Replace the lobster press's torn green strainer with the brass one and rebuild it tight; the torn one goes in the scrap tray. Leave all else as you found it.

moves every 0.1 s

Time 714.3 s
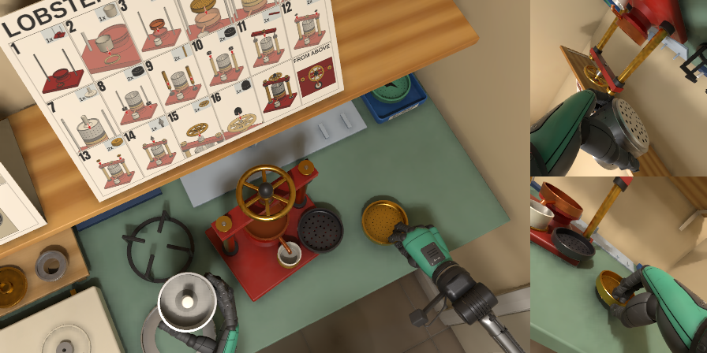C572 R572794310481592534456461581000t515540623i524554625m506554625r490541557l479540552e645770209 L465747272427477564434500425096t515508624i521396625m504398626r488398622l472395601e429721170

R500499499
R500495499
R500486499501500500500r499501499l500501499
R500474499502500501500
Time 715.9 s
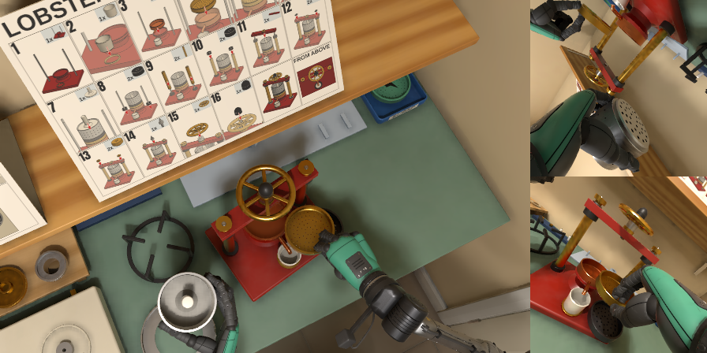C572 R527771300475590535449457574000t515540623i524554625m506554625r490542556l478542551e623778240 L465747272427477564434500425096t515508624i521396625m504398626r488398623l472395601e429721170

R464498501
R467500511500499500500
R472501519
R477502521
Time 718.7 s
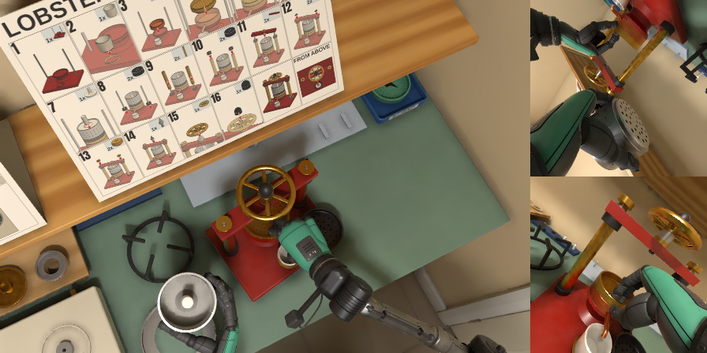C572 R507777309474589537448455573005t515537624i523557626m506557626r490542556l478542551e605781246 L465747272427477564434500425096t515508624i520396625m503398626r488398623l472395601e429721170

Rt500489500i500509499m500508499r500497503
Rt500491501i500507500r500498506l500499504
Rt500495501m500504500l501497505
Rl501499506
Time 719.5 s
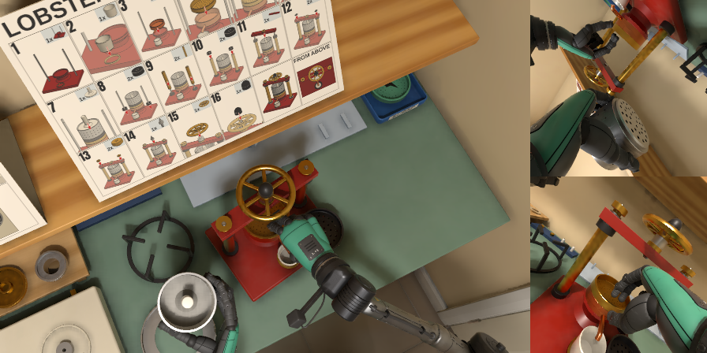C572 R508772309473589536449455573022t515528625i524565625m506565625r490540564l478539559e604780247 L465747272427477564434500425096t515509624i521396625m503398626r488398622l472395601e429721170

R533486493498500499500r500500502
R542494492498500498500
R545500491498500498500
R544507491498500498500
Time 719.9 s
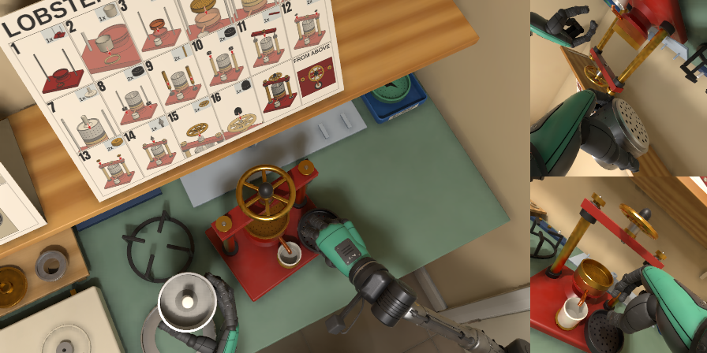C572 R527771306475591534448458574022t515528625i524565625m506565625r490540566l478539559e620777244 L465747272427476564434500425096t515509624i521396625m503398626r488398622l472395601e429721170

R540513492498500498500
R532522494498500498500
R522529495
R512528497
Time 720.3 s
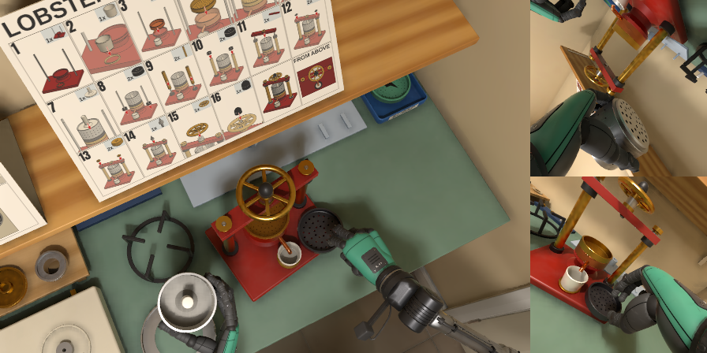C572 R539781303477592532447460575022t515528625i524565625m506565625r490540566l478539559e634774233 L465747272427476564434500425096t515509624i521396625m503398626r488398622l472395601e429721170

R505521499
R501511500
R500504500
hold
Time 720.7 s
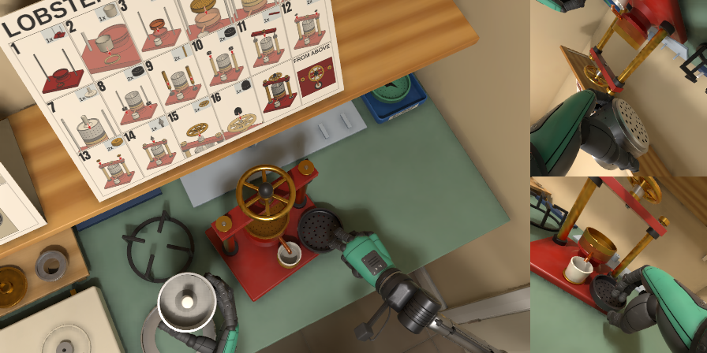C572 R540786303477592532447461575022t515528625i524565625m506565625r490540566l478539559e635774229 L465747272427477564434500425096t515509624i521396625m503398626r488398622l472395601e429721170

hold
R497506503
R494513507499499500500
R494516506
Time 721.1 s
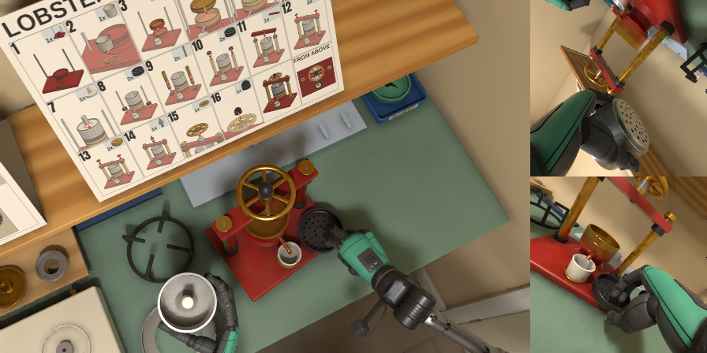C572 R538789305477592531446461575022t515528625i524565625m506565625r490540566l478539559e634775230 L465747272427477564434500425096t515509624i521396625m503398626r488398622l472395601e429721170

R497514503t500504500i500497500m500497500
R499509500t500506500i500495500m500495500
R501504499t500506500i500495500
Rt500506500i500494500m500495500
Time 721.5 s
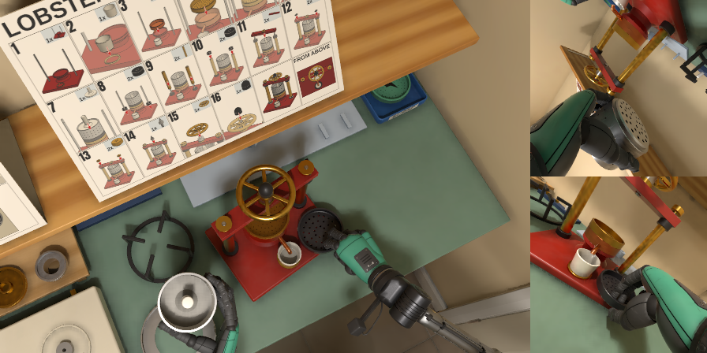C572 R538793305477592531446461575012t515533625i524560626m506561625r490540566l478539559e633776229 L465747272427477564434500425096t515509624i521396625m503398626r488398622l472395601e429721170

Rt500506500i500494500m500495500
Rt500506500i500494500m500495500
Rt500506500i500494500m500495500
Rt500501500i500499500
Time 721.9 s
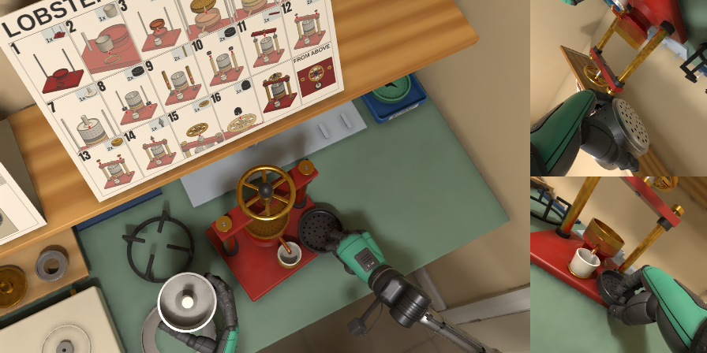C572 R538793306477592531446461575003t515538625i524556627m506556626r490540566l478539559e633776229 L465747272427477564434500425096t515509624i521396625m503398626r488398622l472395601e429721170

Rt501508497i499495498m500496498
R500500500t501516494i498491496m500494496r500500497l501500497
Rt502522490i497489495m500491494
Rt502520491
R500498499t502520492i498489496m499490495r500500497l501501498
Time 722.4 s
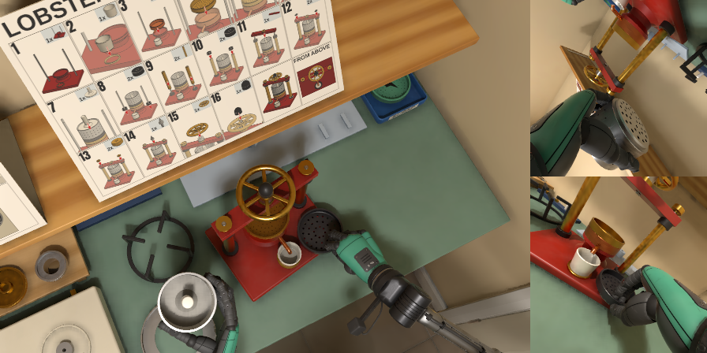C572 R538793306477592531446462575000t515540624i523555625m507555625r490540563l479539557e633776229 L465747272427477564434500425096t515509624i521396625m503398626r488398622l472395601e429721170

R500494499l501501498
R500489499i498489496r500500497l501501498
R500487500t503520492r500501497l500500498
R501488500
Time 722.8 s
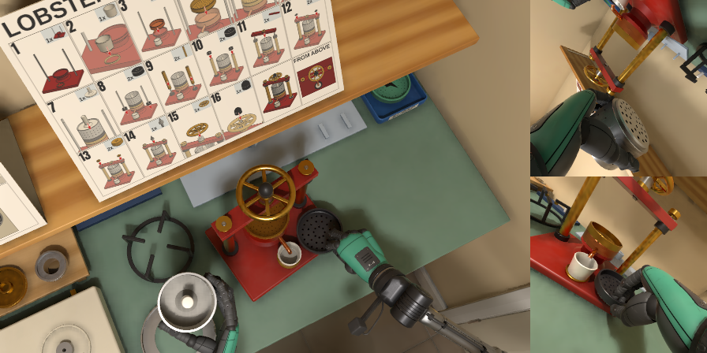C572 R537790306477592531446462575000t514540624i524554626m506556625r490540560l479540554e633776230 L465747272427477564434500425096t515509624i521396625m503398626r488398622l472395601e429721170

R501492499r500501497l500500498
hold
hold
R500499500t504520492r500501499l500501499
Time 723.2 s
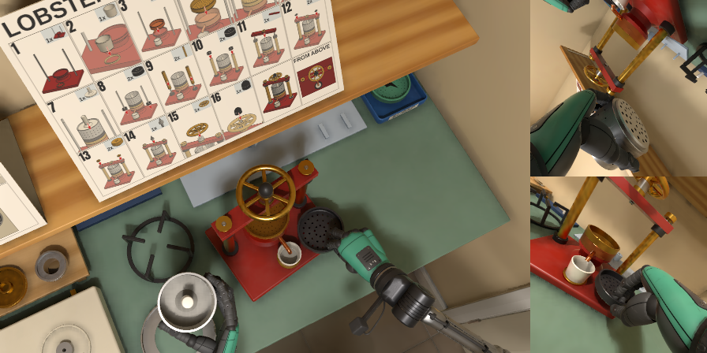C572 R538788306477592531446461575000t514540624i523554626m506556625r490541557l479540552e633775231 L465747272427477564434500425096t515509624i521396625m503398626r488398622l472395601e429721170

R500497500
R500489499 Lt495460502i500519504m501519500
R501478499501500501500r499501499l500501499
R500464499
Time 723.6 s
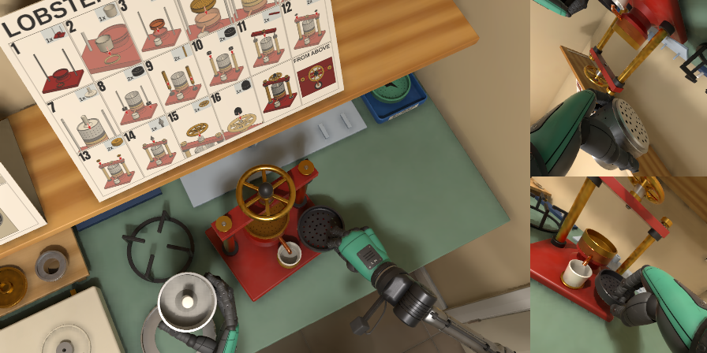C572 R538783306477592531447461575000t515540624i523554626m506556625r490542556l478542551e633775233 L465747272427477564434500425096t514509624i521396625m504398626r488398622l472395601e429721170

R498456497501500502500
R487460491
R475472487500500501500
R467486486 Lt498460502r500509502
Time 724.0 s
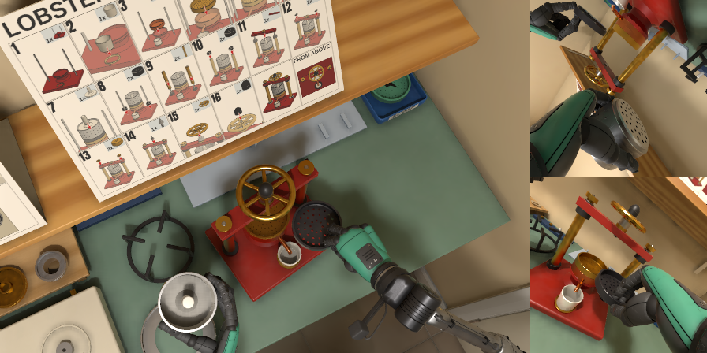C572 R532768303475591532447460575000t515540624i523554626m506555625r489542556l478542551e627774242 L465747272427476564434500425096t513509624i521396625m504398626r488398622l472395601e429721170

R464496489
R464500498
R467501509
R472502517
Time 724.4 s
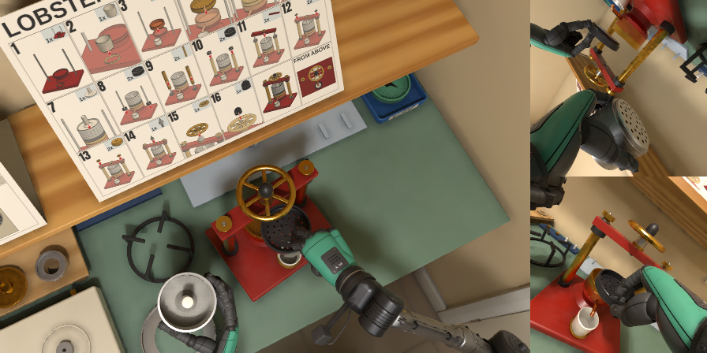C572 R516767302475592532447460575000t515540624i523554626m506555625r489542556l478542551e611777249 L465747272427477564434500425096t514509624i521396625m504398626r488398623l472395601e429721170

R477503521
R483505519
R489505515
R495503508 Lt499460502r500508501
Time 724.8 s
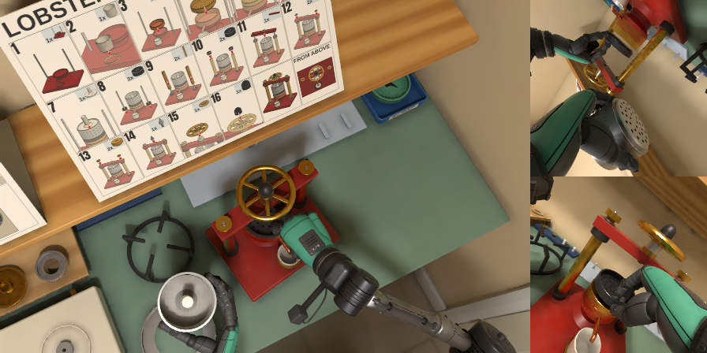C572 R508770310475592531447460575000t515540624i523554626m506555625r489542556l478542551e603777252 L465747272427477564434500425096t514509624i521396625m504398626r488398623l472395601e429721170

hold
R501499499501500501500
R501499499
hold
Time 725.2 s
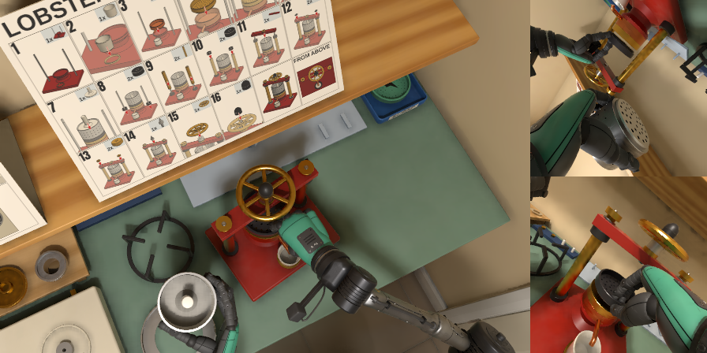C572 R507770310475591532447459574000t515540624i523554626m506555625r489542556l478542551e603777252 L465747272427477564434500425096t515508624i521396625m504398626r488398623l472395601e429721170

hold
R501501499
R501502498500500499500
R501503498
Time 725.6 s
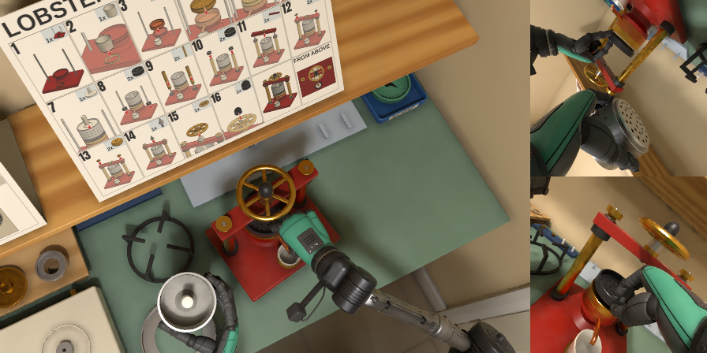C572 R507771310475592532447460575000t515540624i523554626m506555625r489542556l478542551e604777252 L465747272427477564434500425096t515508624i521396625m504398626r488398623l472395601e429721170

R500503499
R500504500t505520492m499489494r500501500
R500503500t504515495i499492497m499492496
R501502499t501505499i500497499m500497499r500501500
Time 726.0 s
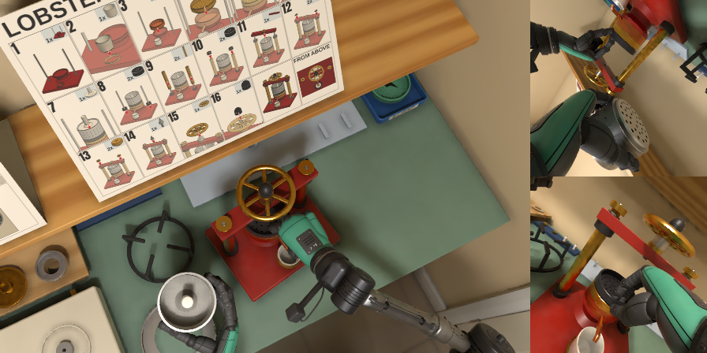C572 R507773310476592532447460575000t515540624i524554626m506555625r490543556l478542551e604778251 L465747272427477564434500425096t515508624i521396625m504398626r488398623l472395601e429721170

R501501499t499500500i500501500m500501500r500499500
Rt500499500i499501500m500501500r500499500
R500501500t500498500i499502500m500502500
Rt500498499i499502499m500502499
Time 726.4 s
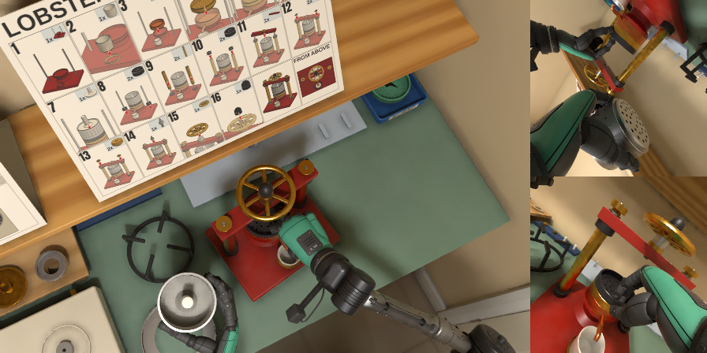C572 R507773310475592532447460575004t515538625i523556626m506557626r490542556l478542551e604778251 L465747272427477564434500425096t515508624i521396625m504398626r488398623l472395601e429721170

Rt500494499i500506499m500505499r500500501l500499501
Rt500490500i500509500m500508500r500499502
Rt500491500r500498506l500499504
Rt500495500r500499505l501498506
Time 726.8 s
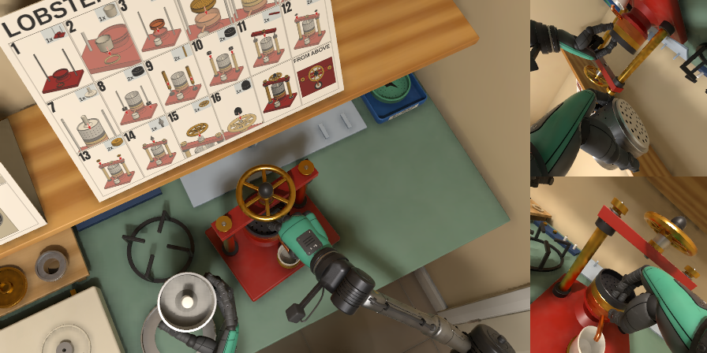C572 R507773310475592532447460575020t515529624i523564625m506565625r490541558l478541552e604778251 L465747272427477564434500425096t515508624i521396625m504398626r488398623l472395601e429721170

Rt500499500m500501500
R501497499r500500502l501500503
R501489498r500500502l500500502
R503481496r500500502e500494508 L502499500
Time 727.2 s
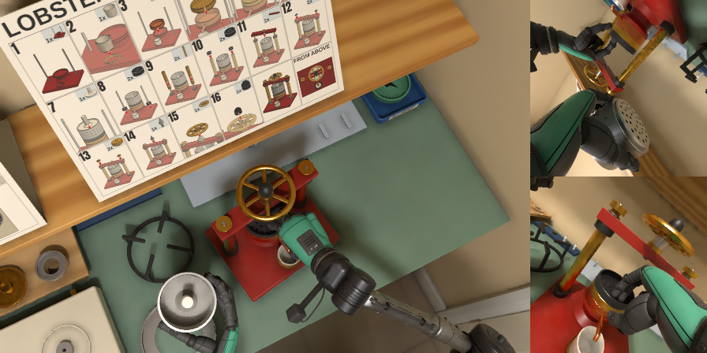C572 R507772310475592532447460575023t515528624i523565626m506566625r490540563l478540558e604778251 L465747272427477564434500425096t515508624i521396625m504398626r488398623l472395601e429721170

R513482484r500500502 L509500503499502499500
R524487475t500497500i501503500m500503500r500500502l501500501 L519501507498503498500
R534490488500501500500t500494500i501506500m500506500r500500502 L531503511497505497500e508501522
R539492510499502499500t500498500i500502500m500502500 L539505515495507496500t499460502i499519504m499519500e512501528
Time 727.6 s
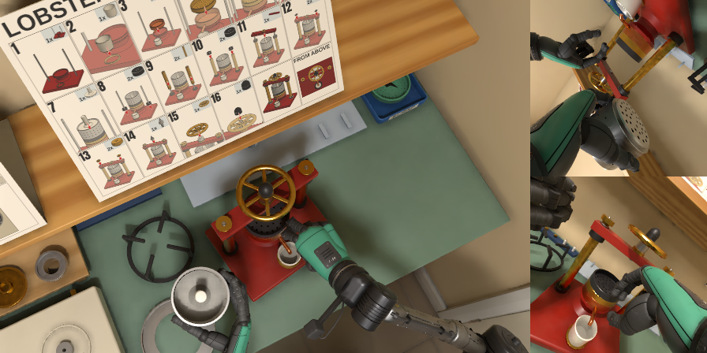C572 R517765304475591533448459575027t515526624i524568626m506568625r490540565l479540559e612776250 L473748275430481568430500428096t515508624i521396625m504398626r488398623l472395601e431721176

R536494528499502499500t500494500i500506500m500506500l500499501 L542506517494507495500e514502529
R532494537500502499500t500498500i500502500m500502500 L542506517494507495500e515502528
R530493539500503499500t500492500i500507500m500507500 L541506516495508495500e516502527
R530493539500503499500t500498500i500501500m500501500 L540507516495507495500e517503526
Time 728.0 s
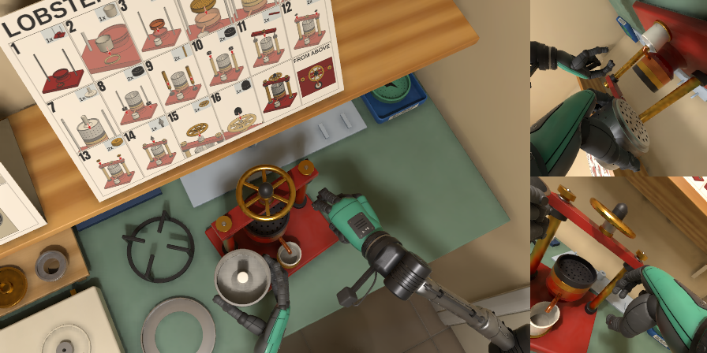C572 R532762318478592532450461577037t515521624i524573626m506573626r490540566l478539560e621771251 L491752283436492577423499436096t516508624i520396625m503398626r487398623l472395601e437722188

R530492538500503499500t500494500i500506500m500506500 L538507517496506496500e520506526
R529492536t500499500i500501500m500501500 L536508517497505497500e521507525
R523495529501502500500t500493500i500507500m500507500 L532511517498503498500e522509523
R515496520t501489500i500511500m500510500 L529512517499502499500t496460502r501508501e522510521
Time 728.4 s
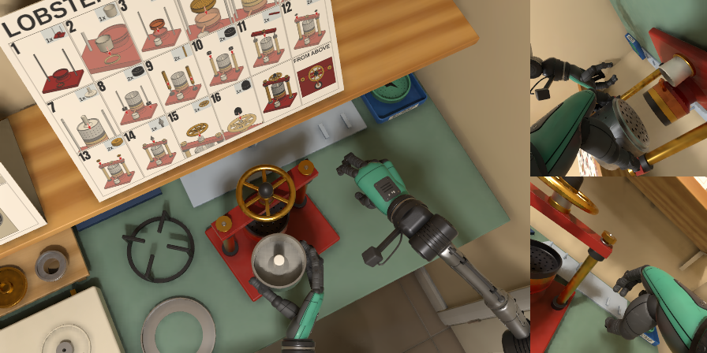C572 R544760333479592533452461579046t514517624i524577626m506577626r490540566l478539560e625766254 L507756291441499581419500441096t516508624i520396625m503398626r487398623l472395601e447726200

R508496510t501486500i500514500m500514500 L523510515e520509517
L517509511e515508512
L509503506500501500500
Rt500498500
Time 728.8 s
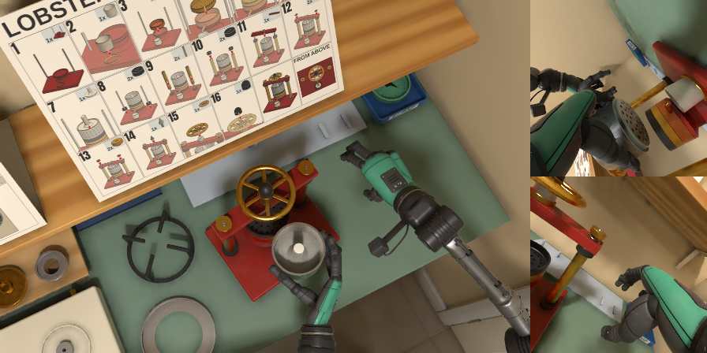C572 R546759336479592534452461579073t515503624i524591626m507591626r490540566l478539560e626765254 L515760297442499581419500442096t516508624i520396625m503398626r488399623l472395601e454729205

hold
hold
Lt495460502m501519500
hold
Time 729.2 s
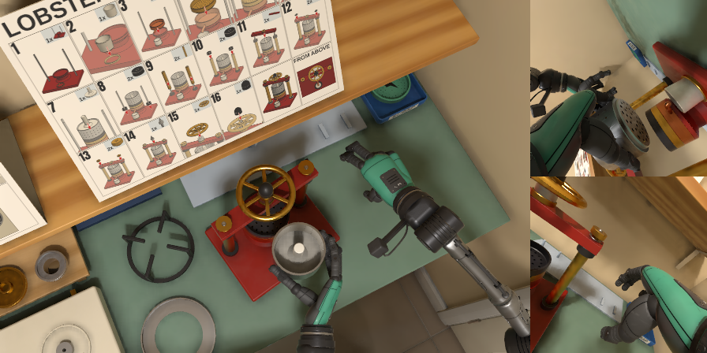C572 R546759336479592534452461579074t515503624i524591626m507591626r490540566l478539560e626765254 L515760297442499582418500442096t516508624i521396625m503398626r488399623l472395601e454729205

L497499504
L491499511
L486499519
L483500524499500500500e500496501
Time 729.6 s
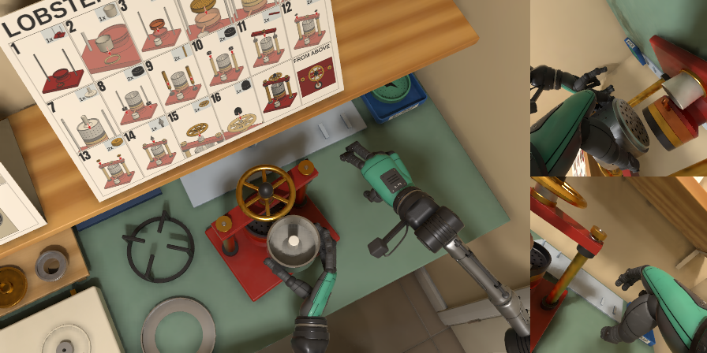C572 R546759336479592534452461579074t515503624i524591626m507591626r490540566l478539560e626765254 L512760301442499582418500442096t515509624i521396625m504398626r488398623l472395601e453729205

L481500526e501495502
L481499526499500501500e502497502
L483498523e502498502
L486499519e502499502
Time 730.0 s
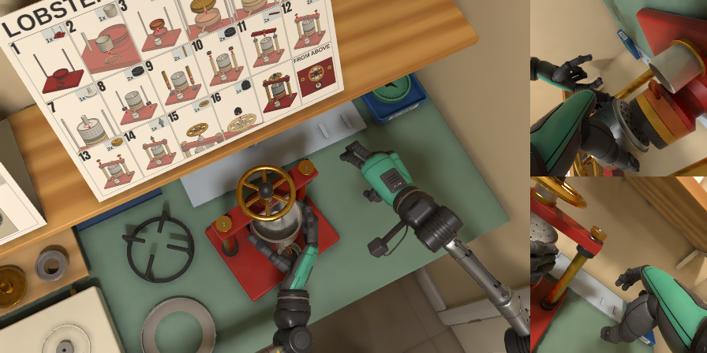C572 R546759336479592534452461579074t515503624i524591626m507591626r490540566l478539560e625765254 L503761313442500581419498442096t515509624i521396625m504398626r488399623l472395601e454728206

L488500516e502500502
L490499514e503500502
L493499510
hold
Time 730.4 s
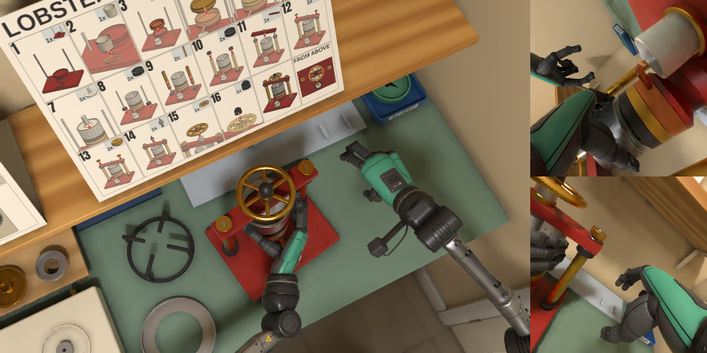C572 R546759336479592534452460579074t515503624i524591626m507591626r490540566l478539560e625765254 L499761319442500581419498442096t515509624i521396625m504398626r488399623l472395601e455728207

hold
L500498499
hold
hold
L501500498
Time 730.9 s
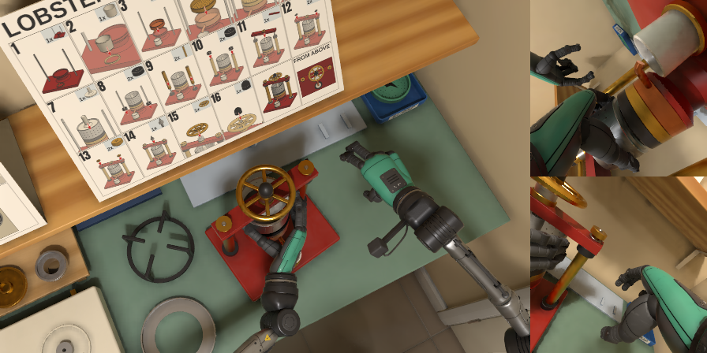C572 R546759336479592534452461579074t515503624i524591626m507591626r490540566l478539560e625765254 L499761319442500582418498442096t515509624i521396625m504398626r488399623l472395601e455728207

L502502497499500499500
L502503498
L501503499
L500504499
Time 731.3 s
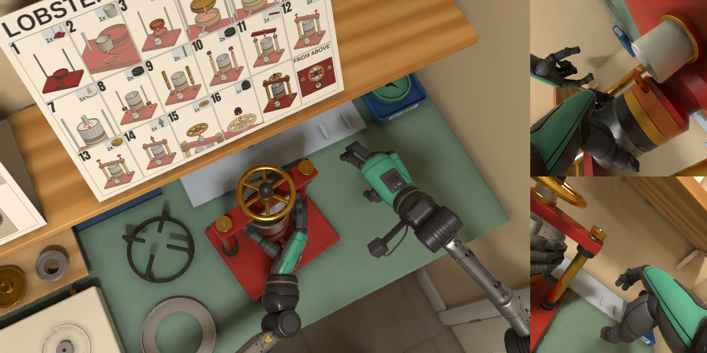C572 R546759336479592534452461579074t515503624i524591626m507591626r490540566l478539560e625765254 L499763319442502582418498442096t515509624i521396625m504398626r488399623l472395601e455729206

L500504499499500500500t496470503i500513503m500514500r500506501
L500503499t499490502i500504501m500505500r500502500
L500502499t500501500i500499500m500499500r500499500
L500502500500500500500t500501500i500499500r500499500l500498499
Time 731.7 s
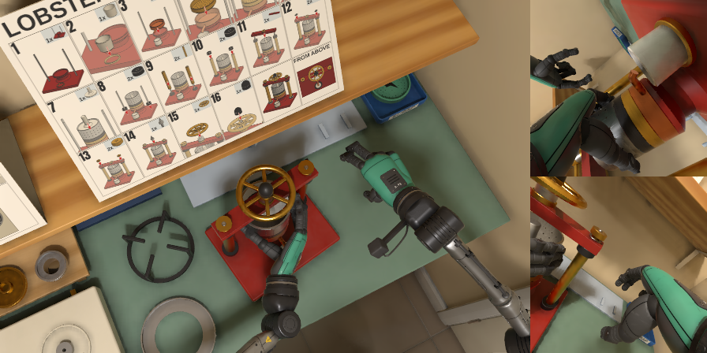C572 R546759336479592534452460579074t515503624i524591626m507591626r490540566l478539560e625765254 L499764318442502582418498442096t515511623i521394624m503397626r488397622l472395601e455730206

Lt499501500i500499500m501498500r500498500l500497498
Lt500499500i501500500m501498500r500497500l500497498
Lt500502499i500497499m500494498r500494498l500494496
L500500500t501509495i501491494m500489494r500489494l500490492
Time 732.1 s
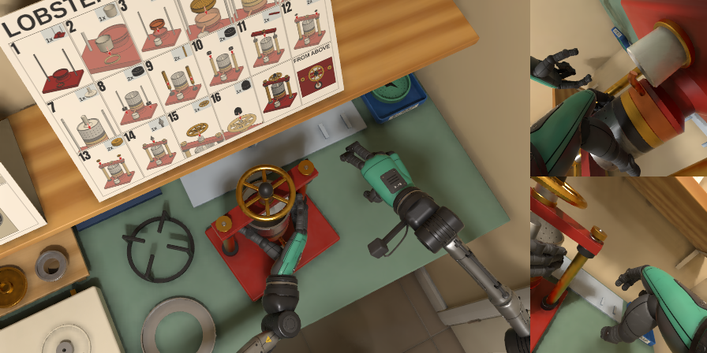C572 R546759336479592534452460579074t515503624i524591626m507591626r490540566l478539560e625765254 L499765318442502582418498442096t514516621i521391623m504393625r488393621l472389598e455730206

Lt501509494i501490493m500491495r500491495l500492494
Lt501510494i500495496l500497497
Lt500503498i500500499l500501501
Lt500499501i500502502l500503503
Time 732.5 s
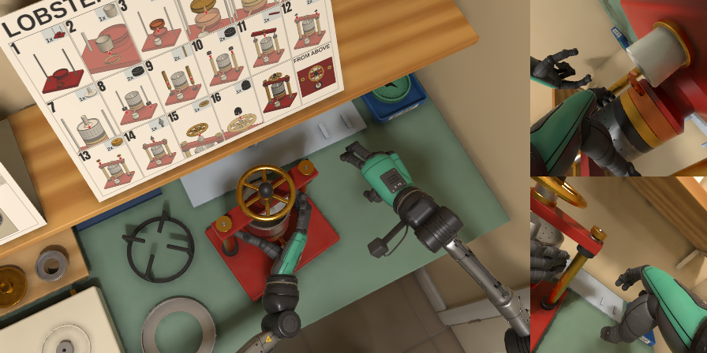C572 R546759336479592534452461579074t515503624i524591626m507591626r490540566l478539560e625765254 L499765319442502582418498442096t515525617i521385618m504386621r488385617l472385594e455730206

Lt503496501l500503503
Lt503497501i500501501
L504500494t500498501
L509500487
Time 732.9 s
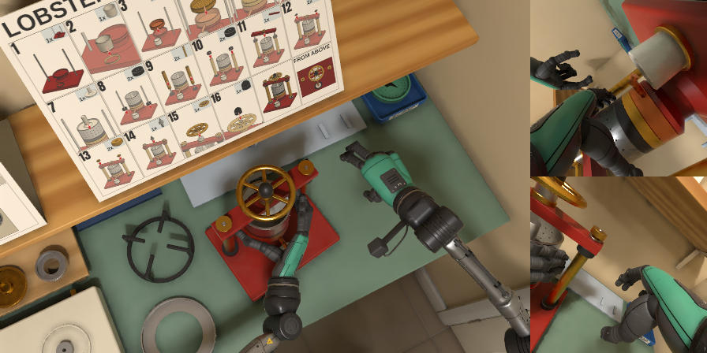C572 R546759336479592534452461579074t515503624i524591626m507591626r490540566l478539560e625765254 L501765317442502582418498442096t517521618i521386620m504386621r488385617l472388597e455730206

L513499480e497497498
L517498474t499499500e497497498
L521497469e497499498
L524495466e498500499
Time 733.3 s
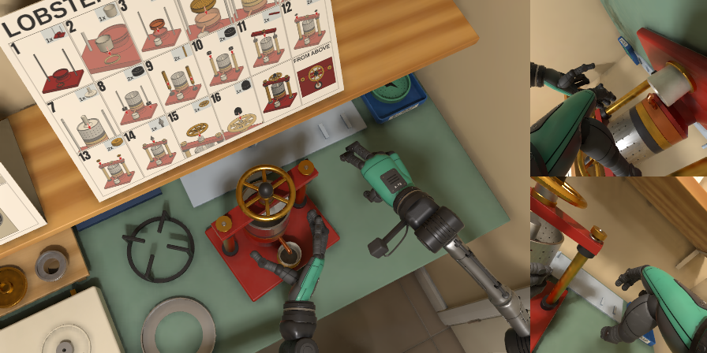C572 R546759336479592534452461579074t515503624i524591626m507591626r490540566l478539560e626765254 L509764305442502582418498442096t515520619i521386620m504386621r488385617l472388597e454729205

L525493465
L524492466
L520494472e503500502
L514496480e504498503
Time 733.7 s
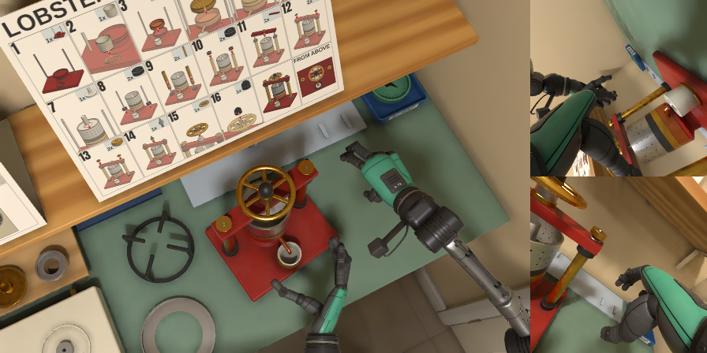C572 R546759336479592534452460579074t515503624i524591626m507591626r490540566l478539560e625765254 L518761292442502582418498442096t515520618i521386620m504386621r488385617l472388597e454730205

L508497489
L503499496
hold
hold
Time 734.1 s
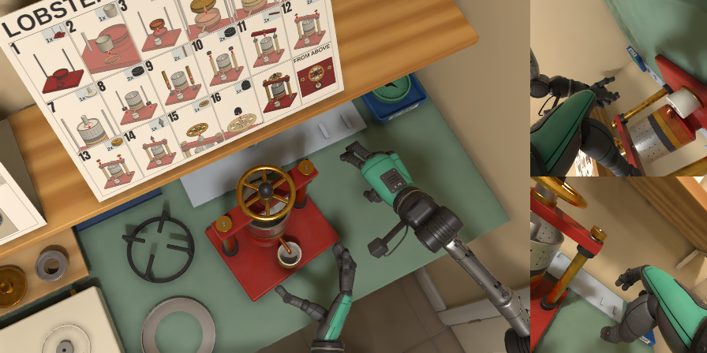C572 R546759336479592534452461579074t515503624i524591626m507591626r490540566l478539560e625765254 L519761290442502582418498442096t515520618i521386620m504386621r488385617l472388597e454729206

hold
hold
hold
hold
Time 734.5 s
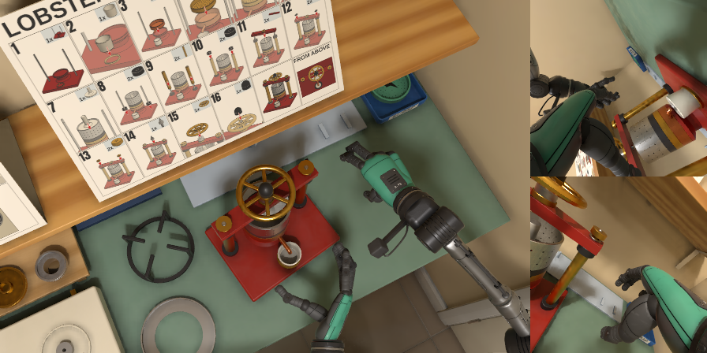C572 R546759336479592534452461579074t515503624i524591626m507591626r490540566l478539560e625765254 L519761290442502582418498442096t515520618i521386620m504386621r488385617l472388597e454729206

hold
hold
hold
hold
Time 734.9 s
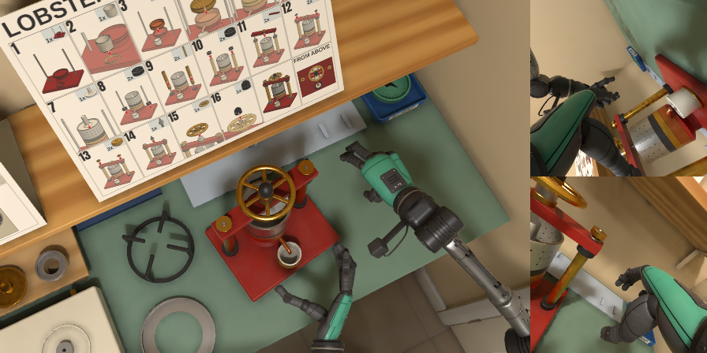C572 R546759336479592534452461579074t515503624i524591626m507591626r490540566l478539560e625765254 L519761290442502582418498442096t515520618i521386620m504386621r488385617l472388597e454729206

done
